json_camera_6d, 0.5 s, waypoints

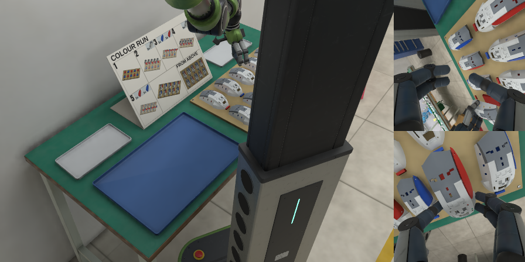R 393 -254 1645, 0 69 72, 85 -37 36, 55, tips 0 -36 145, 12 36 147, -12 35 146. L 172 -250 1515, 29 95 15, -12 -12 99, 31, tips 0 25 130, 12 -23 130, -12 -23 131. Base. Camera 1050, 0 -71 -70
{"right": {"position": [0.393, -0.254, 1.645], "rotation": [-0.519, -0.619, 0.589, 0.855, -0.372, 0.362], "gripper": 0.055, "thumb": [0.000, -0.036, 0.145], "index": [0.012, 0.036, 0.147], "middle": [-0.012, 0.035, 0.146]}, "left": {"position": [0.172, -0.250, 1.515], "rotation": [-0.950, 0.300, -0.084, -0.124, -0.115, 0.986], "gripper": 0.031, "thumb": [0.000, 0.025, 0.130], "index": [0.012, -0.023, 0.130], "middle": [-0.012, -0.023, 0.131]}, "base": [0.000, 0.000, 0.000]}

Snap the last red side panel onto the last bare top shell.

{"right": {"position": [0.392, -0.232, 1.668], "rotation": [-0.512, -0.624, 0.591, 0.859, -0.374, 0.349], "gripper": 0.040, "thumb": [0.000, -0.020, 0.142], "index": [0.012, 0.022, 0.145], "middle": [-0.012, 0.021, 0.144]}, "left": {"position": [0.172, -0.250, 1.515], "rotation": [-0.950, 0.300, -0.084, -0.124, -0.115, 0.986], "gripper": 0.031, "thumb": [0.000, 0.025, 0.130], "index": [0.012, -0.023, 0.130], "middle": [-0.012, -0.023, 0.130]}, "base": [0.000, 0.000, 0.000]}
